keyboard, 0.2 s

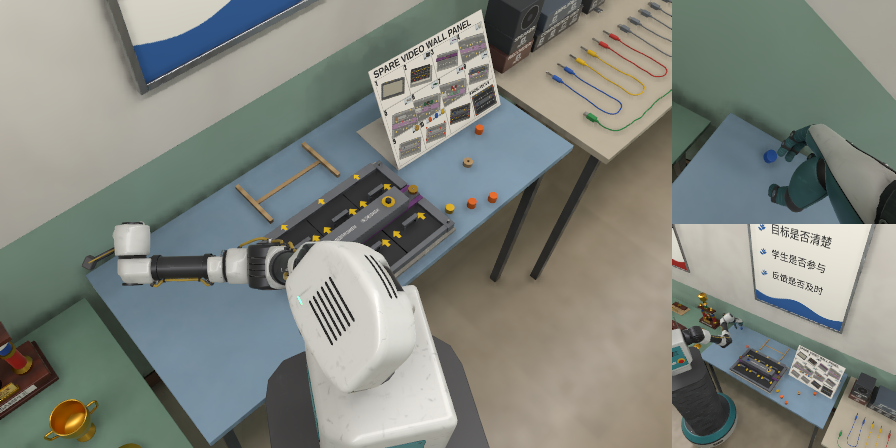R -507 1299 798, 4 100 -1, -55 3 83, 40, tips 14 19 125, 24 74 125, 6 75 125, -10 40 66, -21 39 60. Base. Camera 1367, -1 82 57, 100 1 0

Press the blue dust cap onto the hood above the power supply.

> a9 r3 w13 q5 j1
